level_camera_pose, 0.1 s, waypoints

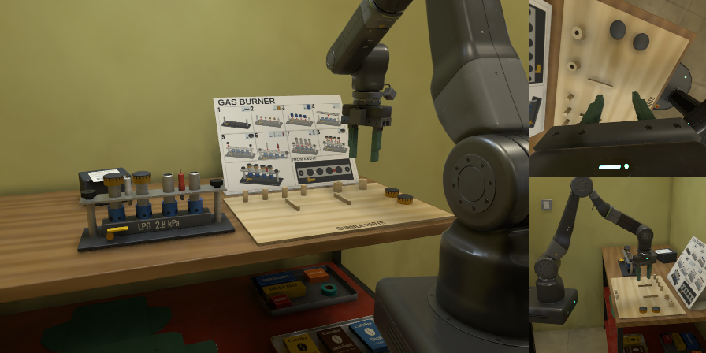R 241 188 971, -1 100 0, 67 1 -74, 52. Base. Camera 325, 0 24 97, 100 1 0
R560547493499600500567501426052 B500500500

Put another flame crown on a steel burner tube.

R573550495499600500570500428052
